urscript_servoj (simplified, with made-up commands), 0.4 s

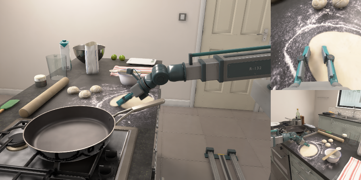R joints -6 82 47 47 -17 -35 -147, 767 32 934, 75 -9 -65, -24 -96 -14, 33. Torso joints 666. Base. Camera 575 968 1376, 13 -92 -37, -99 -14 1
servoj([-0.0970, 1.4367, 0.047, 0.047, -0.2893, -0.6113, -2.5703])
rq_move(167)
set_torso([0.666])
set_base([0.000, 0.000, 0.0000])

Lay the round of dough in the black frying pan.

servoj([-0.0222, 1.4202, 0.041, 0.041, 0.0576, -0.5162, -2.7446])
rq_move(200)
set_base([0.000, 0.000, 0.0001])
